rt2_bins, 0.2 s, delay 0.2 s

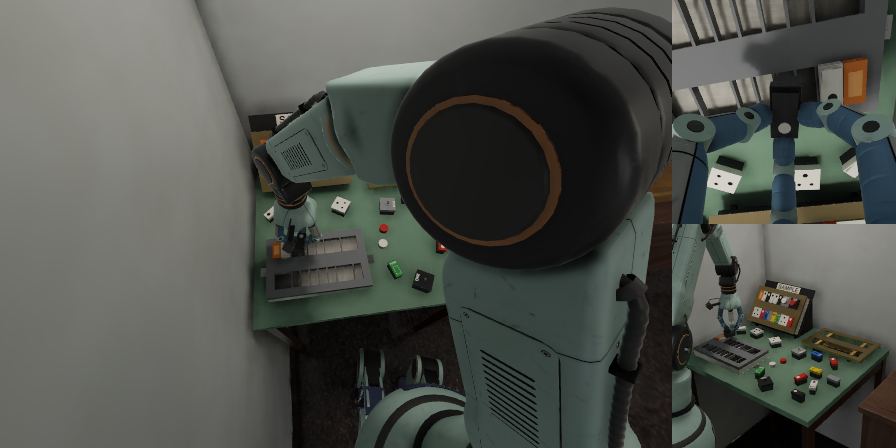R 321 342 99, -4 -1 -100, 42 91 -3, 20, tips 0 -18 146, 17 10 146, -14 8 146. Base. Camera 41 219 666, 49 7 -87, 13 -99 0

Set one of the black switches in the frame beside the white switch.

0 128 130 125 128 128 131 246 128 128 128 128 128 128 128 128 128 128 128 128
